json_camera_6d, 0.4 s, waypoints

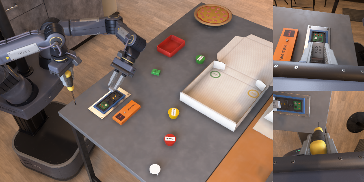R -276 -44 1207, 4 67 74, -50 65 -57, 29. L -107 -26 1386, -49 87 7, -76 -46 45, 27. Camera 1085, -4 -68 -74
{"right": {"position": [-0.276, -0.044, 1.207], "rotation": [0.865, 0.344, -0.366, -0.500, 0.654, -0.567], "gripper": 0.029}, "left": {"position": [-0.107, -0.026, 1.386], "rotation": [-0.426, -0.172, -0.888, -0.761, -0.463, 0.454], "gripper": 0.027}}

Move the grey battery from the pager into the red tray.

{"right": {"position": [-0.276, -0.045, 1.208], "rotation": [0.865, 0.343, -0.366, -0.500, 0.654, -0.568], "gripper": 0.000}, "left": {"position": [-0.021, -0.120, 1.463], "rotation": [-0.207, -0.095, -0.974, -0.957, -0.188, 0.222], "gripper": 0.000}}
